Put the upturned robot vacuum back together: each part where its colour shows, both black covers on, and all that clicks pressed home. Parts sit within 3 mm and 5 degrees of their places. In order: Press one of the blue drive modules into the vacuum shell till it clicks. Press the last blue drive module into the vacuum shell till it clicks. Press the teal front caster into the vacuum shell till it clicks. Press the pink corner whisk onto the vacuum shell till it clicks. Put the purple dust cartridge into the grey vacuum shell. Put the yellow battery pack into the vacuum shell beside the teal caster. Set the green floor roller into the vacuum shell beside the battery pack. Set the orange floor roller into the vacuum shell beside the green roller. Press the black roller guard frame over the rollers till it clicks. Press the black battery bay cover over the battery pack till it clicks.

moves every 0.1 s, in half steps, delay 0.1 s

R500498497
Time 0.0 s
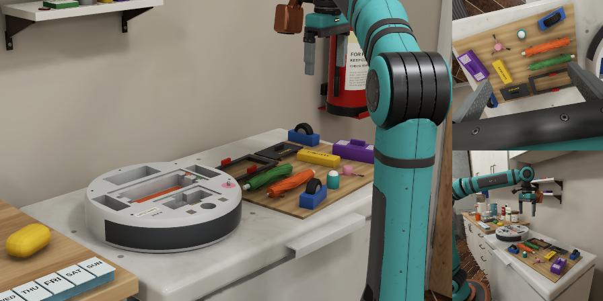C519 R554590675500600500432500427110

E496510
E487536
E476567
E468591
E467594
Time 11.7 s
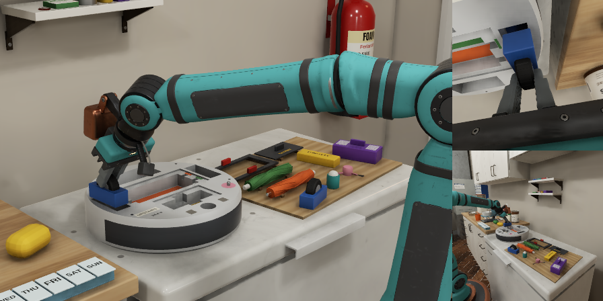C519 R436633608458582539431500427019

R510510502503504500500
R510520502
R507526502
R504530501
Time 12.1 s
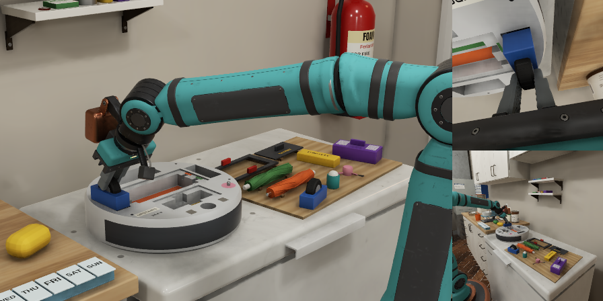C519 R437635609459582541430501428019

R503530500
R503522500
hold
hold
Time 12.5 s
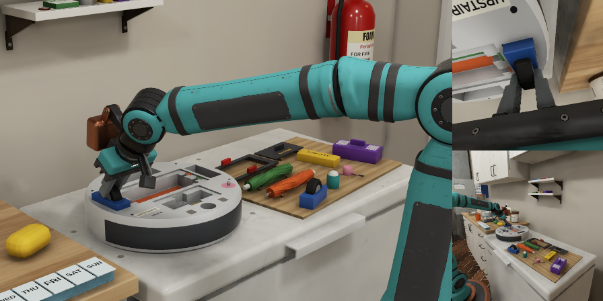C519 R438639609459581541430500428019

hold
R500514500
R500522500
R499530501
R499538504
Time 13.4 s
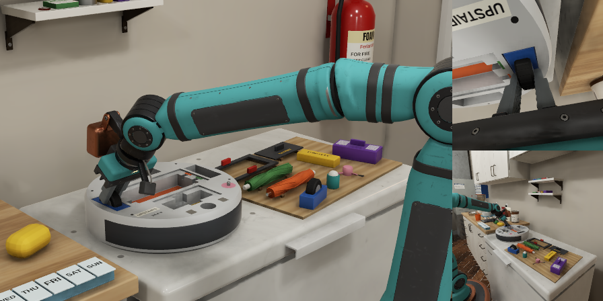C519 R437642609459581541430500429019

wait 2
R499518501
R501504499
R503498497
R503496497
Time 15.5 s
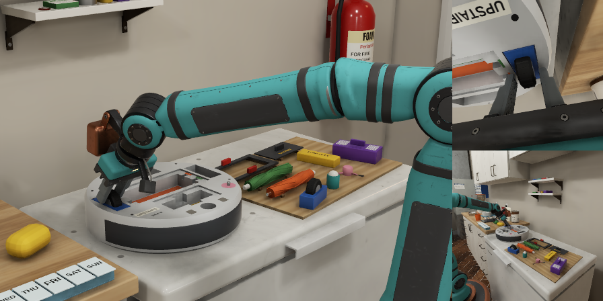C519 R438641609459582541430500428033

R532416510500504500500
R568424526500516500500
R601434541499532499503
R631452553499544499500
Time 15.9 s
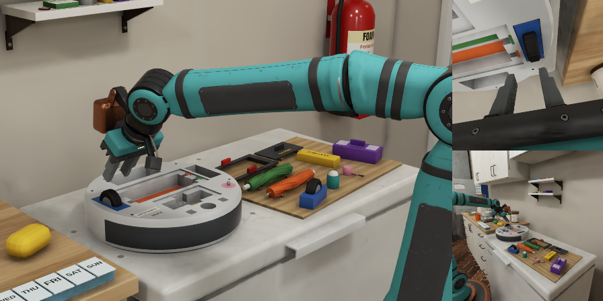C519 R443629611461582542428500431035

R644468558499550499500
R652482560498554499500
R654492562498554499500
R657502562499556497500
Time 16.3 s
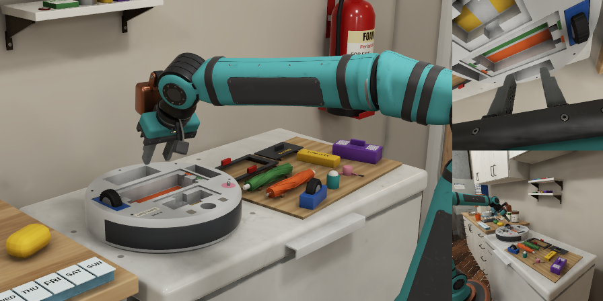C519 R464624620472583549413500451036

R658508560499556497504
R657514560499556497500
R658516558499556497500
R656520558498556499500
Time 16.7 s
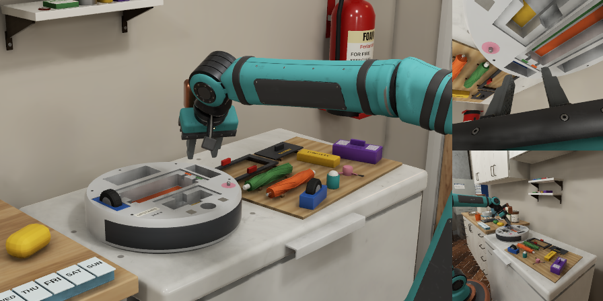C519 R487625629487583554402500478040

R656524558498556498503
R655528556498556500500
R654532556498556498500
R654536555498556498500
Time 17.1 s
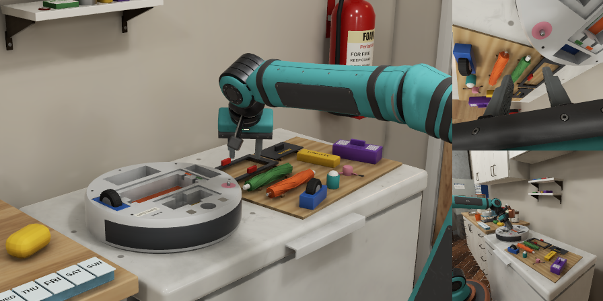C519 R510629638503584554400499507043

R652540555498554498500
R649546551498552498500
R642552549498550499500
R618552540499538498500
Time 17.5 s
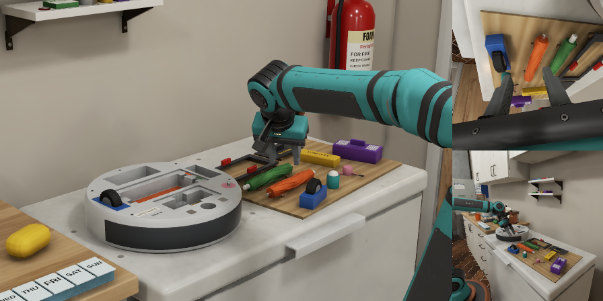C519 R533635646518585550406500534043

R587550530500524500500
R554538517
hold
hold
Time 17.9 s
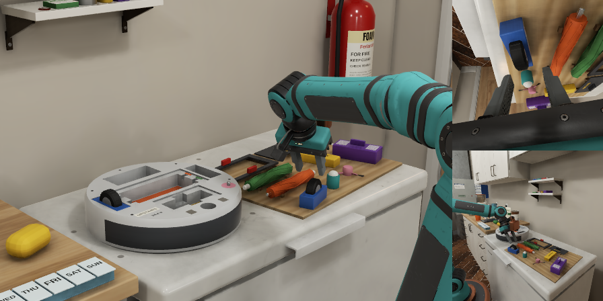C519 R546643651524585546411500546043

hold
hold
hold
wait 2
R506510499
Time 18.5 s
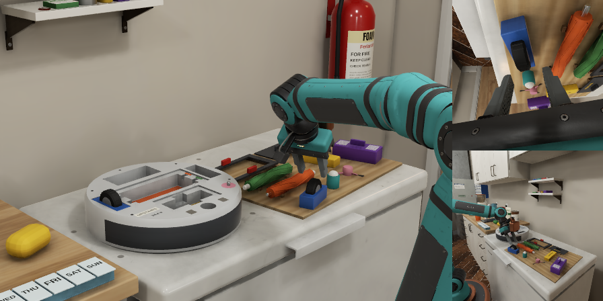C519 R547643651524585547411500546043

R511526499
R511544499
R508552498
R504542498
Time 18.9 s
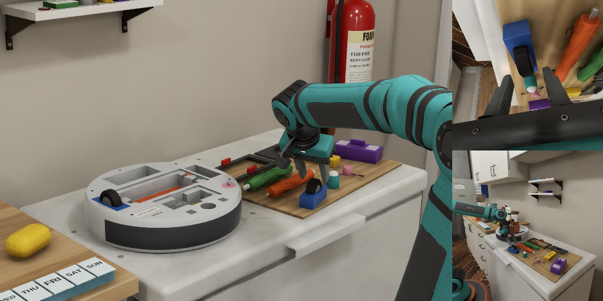C519 R548648651524585547411500546043

hold
hold
R501502497500500500460
R501500497500500500460
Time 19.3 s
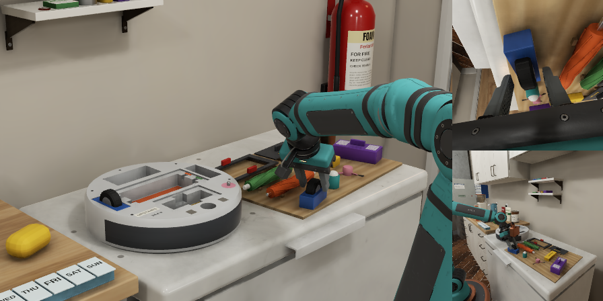C519 R548652651524585547411500546043

R501498497500500500463
hold
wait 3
R500488500
R500474500
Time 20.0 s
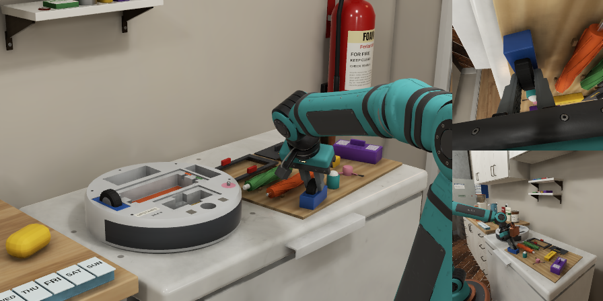C519 R548652651524585547411500546019

R493454499
R480436501500494500500
R452422503500478500500
R422418506500458500500
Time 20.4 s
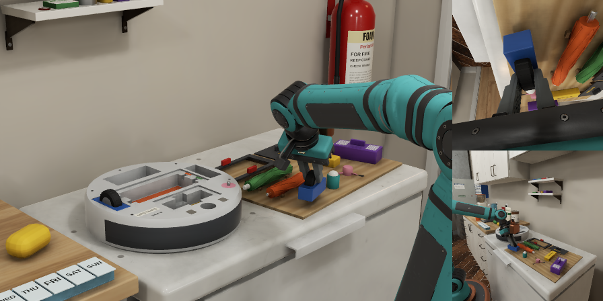C519 R546646651524585547411500545019

R395422509500440500500
R378434510502428499500
R370448509503422501500
R367458510502420502500
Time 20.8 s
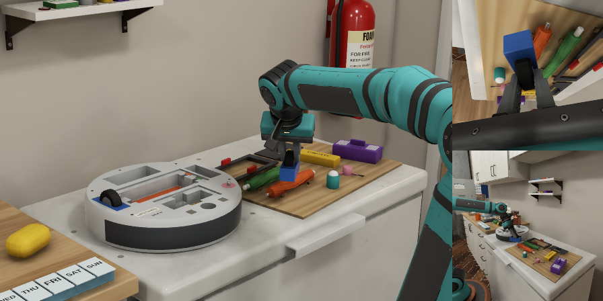C519 R531635653510585551402501517019

R366466508500418502500
R364474508500418502500
R365482506500418502500
R365486504502418502500
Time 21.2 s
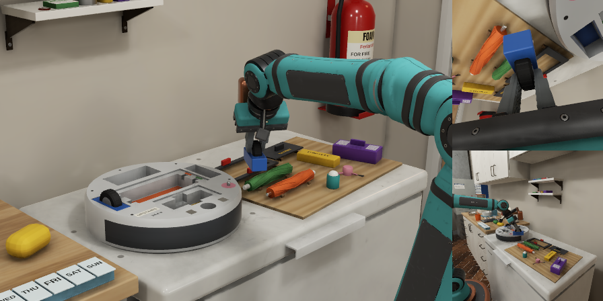C519 R511630654488585551403501475019

R369496503501420503500
R375502502501424503500
R398516502499440502500
R423522502500460503500
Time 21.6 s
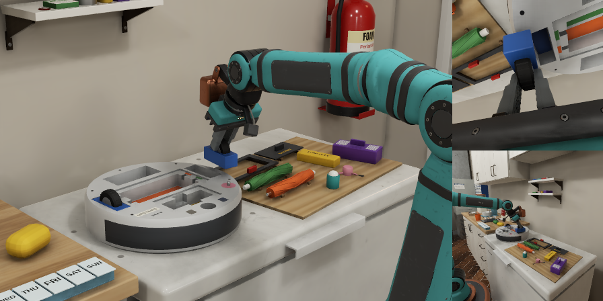C519 R491630655468585542421501439019

R453520500500478503500
hold
R491504497500496500500
hold
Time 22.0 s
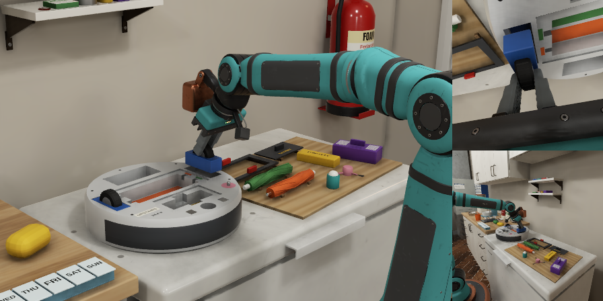C519 R483633655462585537430500429019

hold
hold
R501506499
R501516499
R501526499
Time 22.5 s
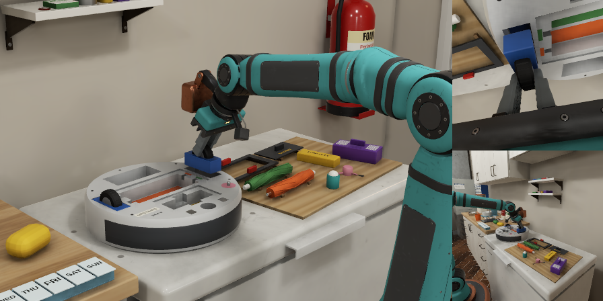C519 R483633655463585537430500429019

R501530499
R501532499
R501530499
R501522499
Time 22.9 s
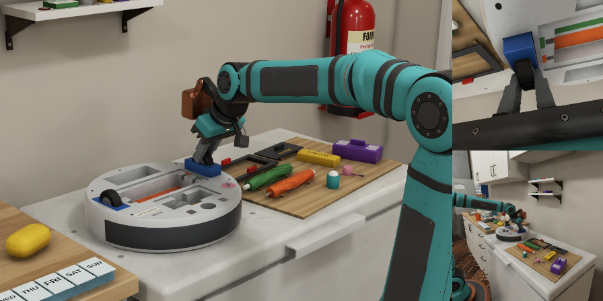C519 R483638655463585537430500429019

R501516499
R501506499
hold
hold
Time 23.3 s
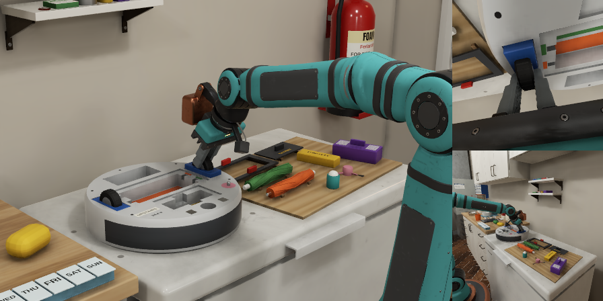C519 R483640655462585537430500429019

R500514500
R500522500
R499530501
R497536503
R496536504
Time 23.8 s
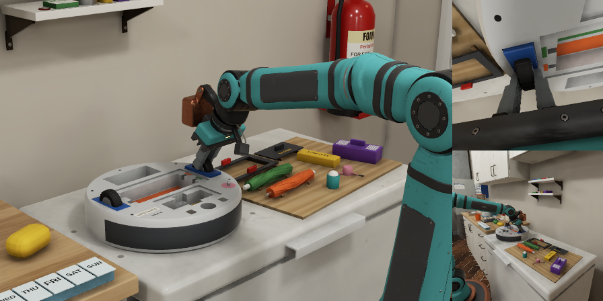C519 R483642655462585537430500429019

R494534506
R494536506
R494536506499500499500
hold
hold
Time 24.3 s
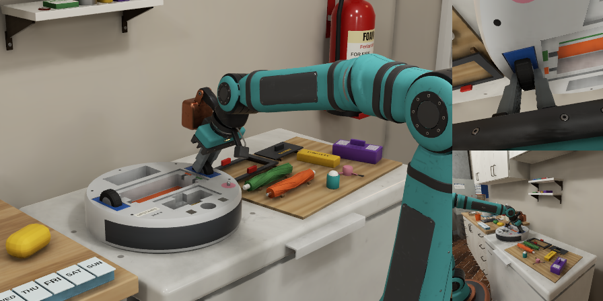C519 R483643655462585538430500429019

hold
R497520503
R501506499
R501498499
R501496499
R501494499
hold
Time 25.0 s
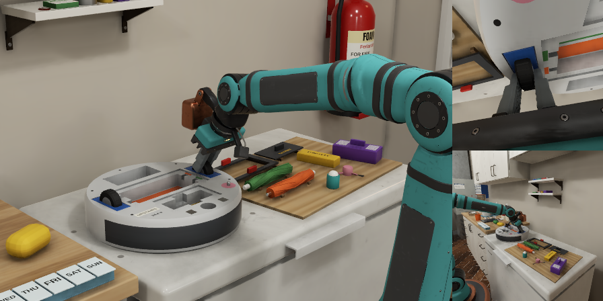C519 R483643655462585538430500429019

hold
hold
R501496499499500499514
hold
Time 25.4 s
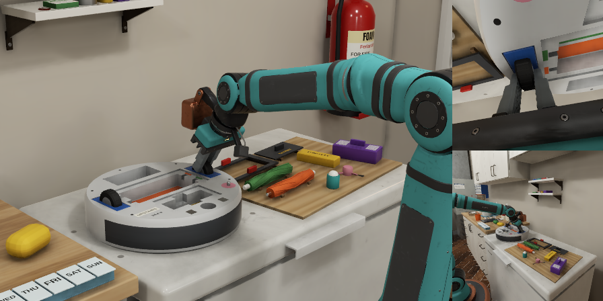C519 R483643655463585537430500429019

hold
hold
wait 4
R503498497
hold
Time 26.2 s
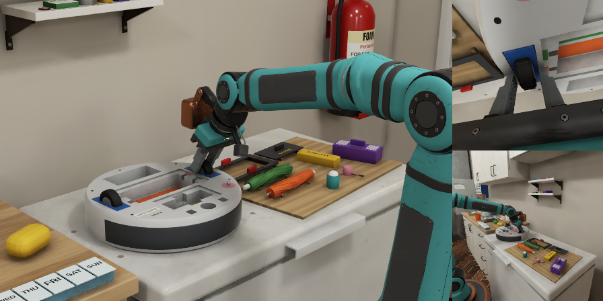C519 R483642655463585537430500429033

hold
R500472497
R504446499
R520430503501502501500
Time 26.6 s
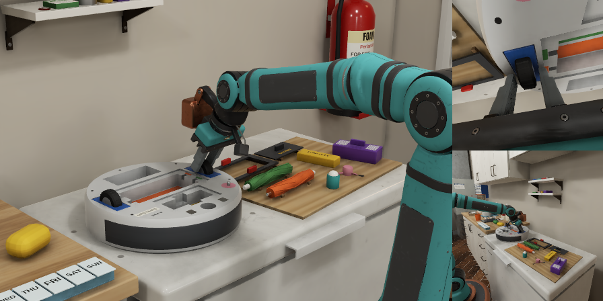C519 R483641655463586537430500429033

R545430509501506501504
R583448519500512500500
R616462528500518500504
R642480535500524500500
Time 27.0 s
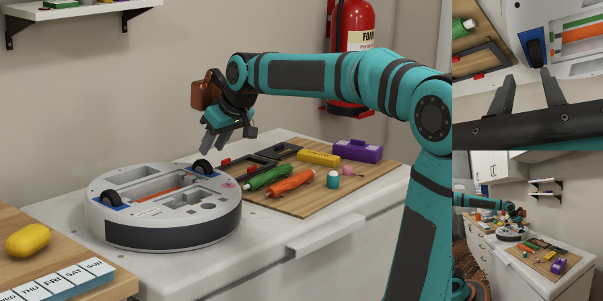C519 R490632657464585538427500431041

R653492535500526500505
R656506538500526500500
R657512538498528499505
R658520537500528497500
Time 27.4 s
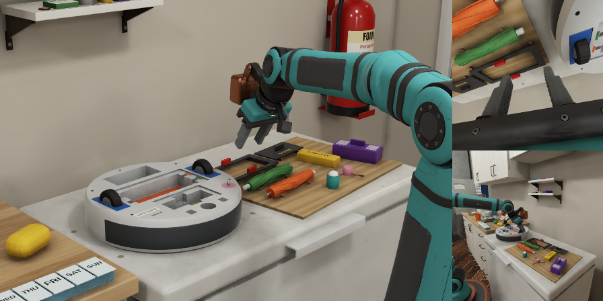C519 R513630662469585542419499441051

R657526538500528497500
R657532538501528498500
R655536537501526498500
R652546534501526498500
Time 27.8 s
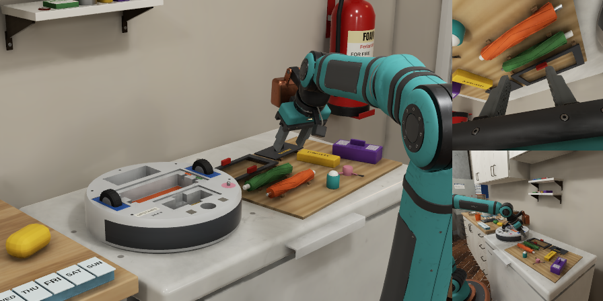C519 R536634668475585546412499453051

R643552533499524497500
R616558526499520497500
R585556520
R550542509
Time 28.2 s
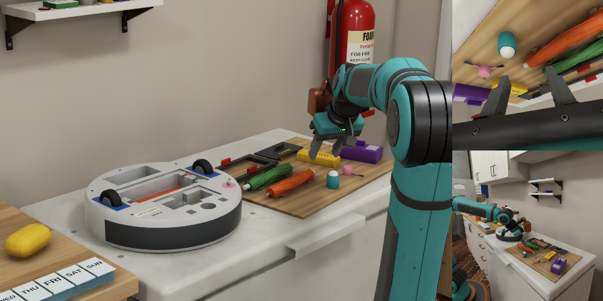C519 R556642673481586548407499464051

R526524504
R511510500
hold
hold
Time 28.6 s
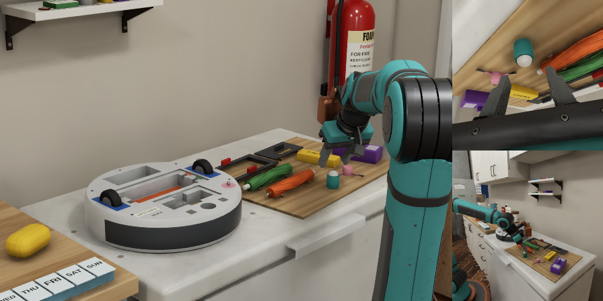C519 R561646674482586548406500465051

hold
R501516498
R501532498
R501544498
R501544498
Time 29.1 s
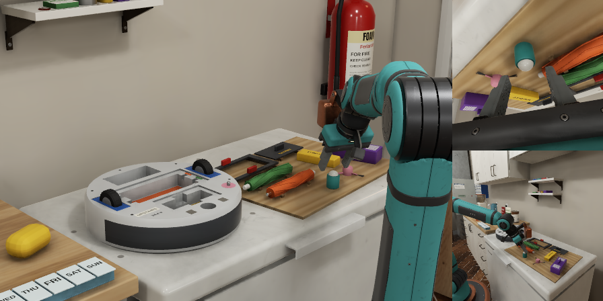C519 R561649675482586548406500465051

R501532498
R501518498
hold
R501500498502500501460
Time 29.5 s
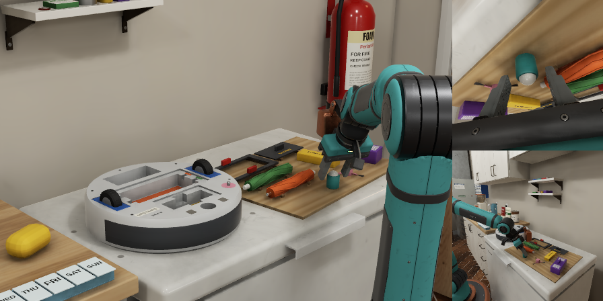C519 R561654675482586548406500465051

R501498498502500501460
R501498498500500500460
R501498498500500500469
hold
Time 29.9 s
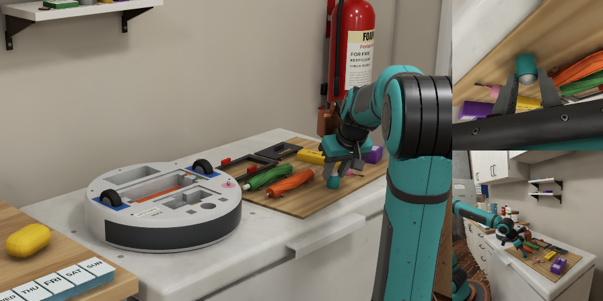C519 R561655675482586548406500465029

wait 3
R501486498
R500474496
R492454488
R477438476500498500500
R453428455500492500500
